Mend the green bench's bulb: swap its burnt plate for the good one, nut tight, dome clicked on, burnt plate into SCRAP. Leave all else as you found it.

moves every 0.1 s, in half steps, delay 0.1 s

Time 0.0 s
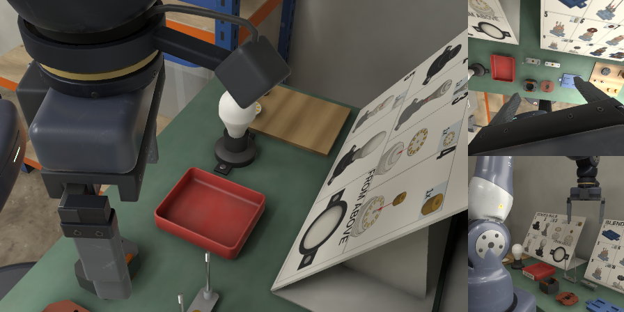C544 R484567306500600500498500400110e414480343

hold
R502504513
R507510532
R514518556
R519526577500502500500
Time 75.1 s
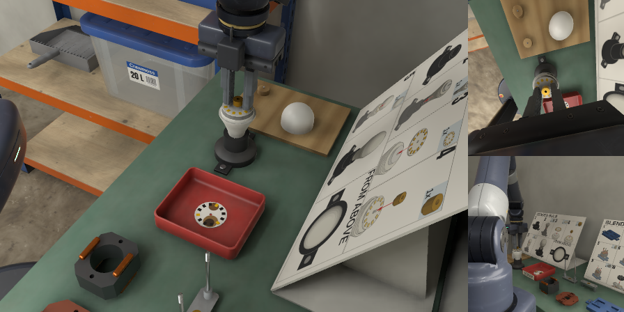C544 R505609394500600500595500469021e446495372

R499498497500388500500
R499500497500388500500
R498498499500390500500
R498498499500390500500
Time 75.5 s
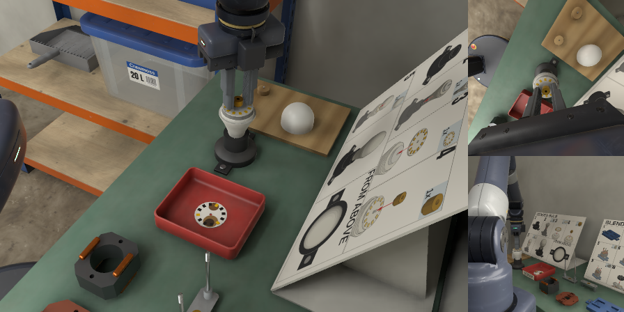C544 R505609394500600500587500550021e446495372

R499498497500390500500
R499500497500388500500
R498500499500396500489
R498498499500434500500
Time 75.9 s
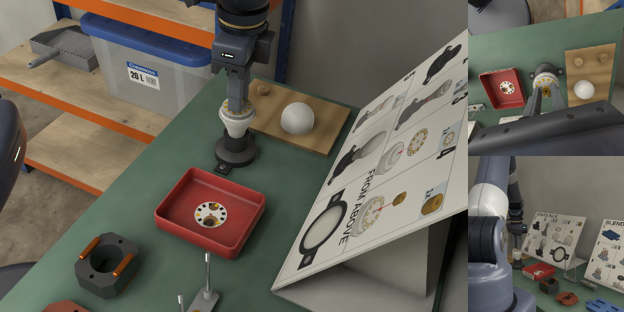C544 R505609394500600500522500598021e446495372

R499498497500482500500
R499498497500540500500
R499498497500588500500
R499498497500608500495
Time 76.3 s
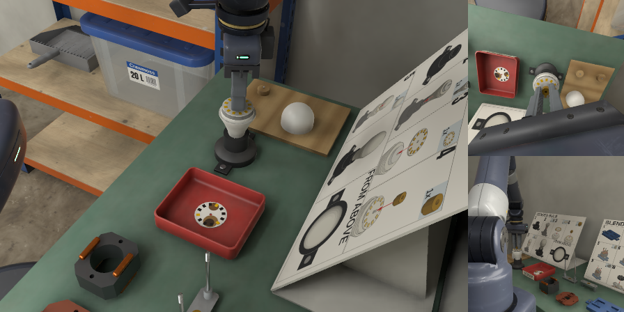C544 R505609394500600500505500600015e446495372

R499498497500610500500
R499498497500612500500
R499498497500612500500
R499498497500612500500
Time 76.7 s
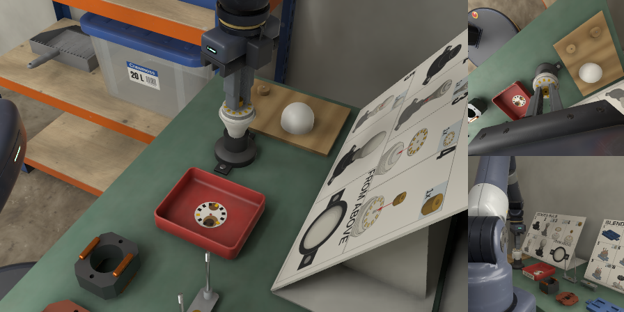C544 R505609394500600500577500564014e446495372

R499498497500612500500
R499498497498612499500
R499498497498612499500
R499498497500612500500
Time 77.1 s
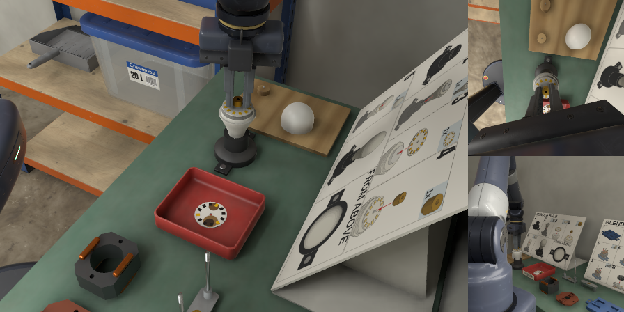C544 R505609394500600500597500475014e446495372

R499498497501610498500
R499498497500612500500
R499498497500610500500
R499498497500610500500
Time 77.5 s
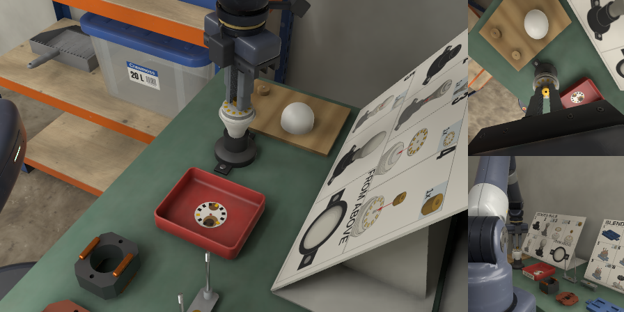C544 R505609394500600500555500417014e446495372

R499498497500612500500
R499498497500612500500
R499498497498612499500
R499498497498612499500
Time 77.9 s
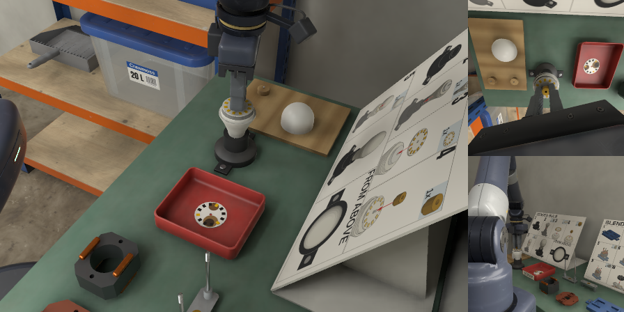C544 R505609394499600500465500406014e446495372

R498498499501610498500
R498498499501612498500
R498498499500612500500
R498498499500610500500
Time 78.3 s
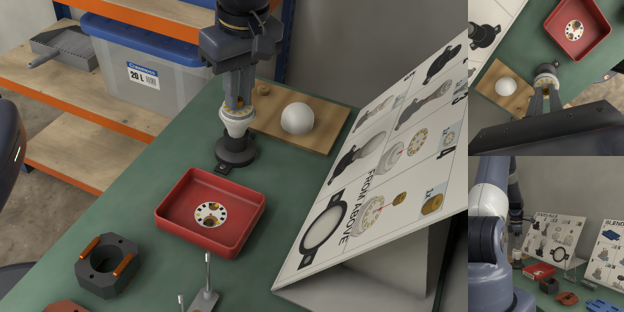C544 R505609394500600500411500454014e446495372

R498498499500610500500
R498498499500612500500
R498498499500604500500
R499498497500564500500
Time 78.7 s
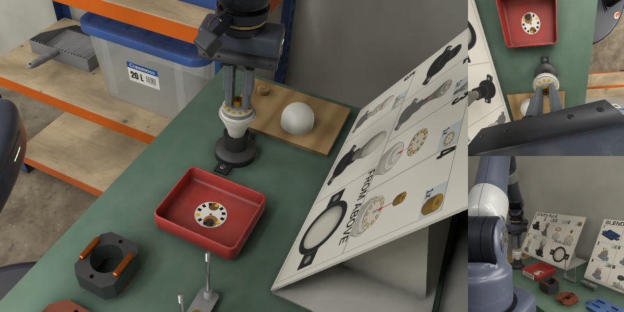C544 R505609394499600500406499534014e446495372

R499498497500524500500
hold
hold
R498498499500498500514
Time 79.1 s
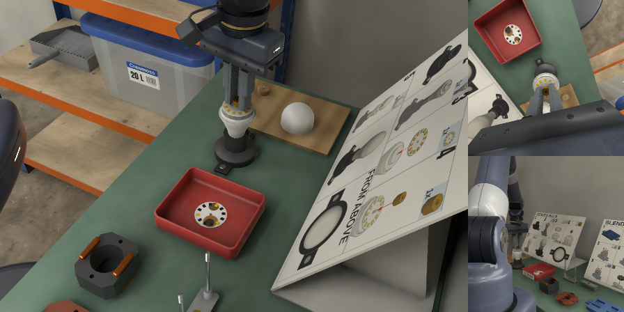C544 R505609394499600500419499559014e446495372

R498498499500490500507
R498498499500452500500
R499498497500412500500
R499498497501394498500
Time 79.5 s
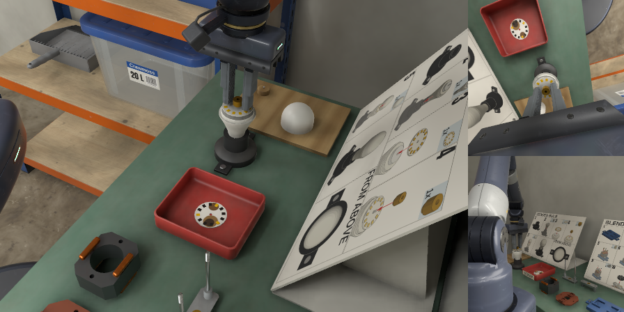C544 R505609394499600500408499538021e446495372

R499498497501388498500
R498500499500390500500
R498500499499388502500
R498498499500392500500
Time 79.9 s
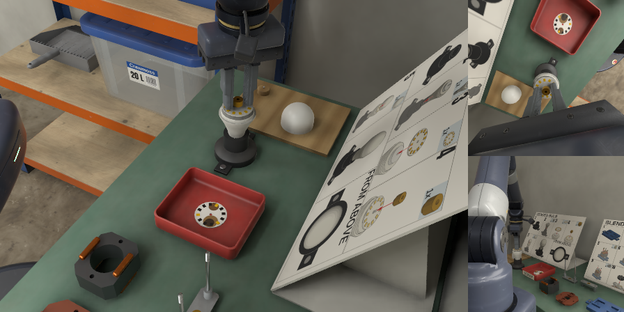C544 R505609394500600500409500458021e446495372

R499498497500388500500
R499498497500390500500
R498500499500390500500
R498498499500388500500
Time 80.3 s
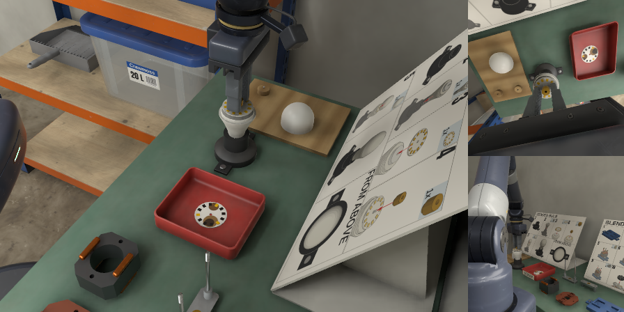C544 R505609394500600500480500402021e446495372

R498498499499388502500
R501498498499388502500
R499500497502388501500
R499498497502388501500
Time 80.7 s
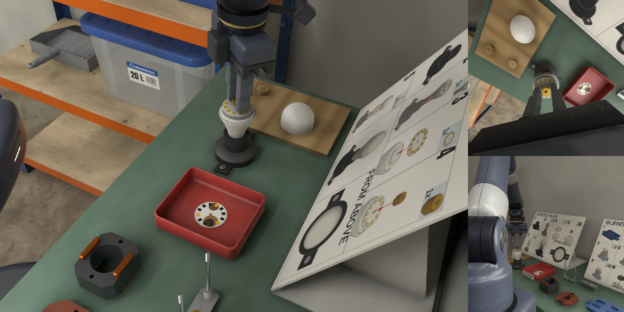C544 R506609394500600500550500414021e446495372

R498498499500388500500
R498498499500388500500
R498500499500388500500
R499500497500390500500
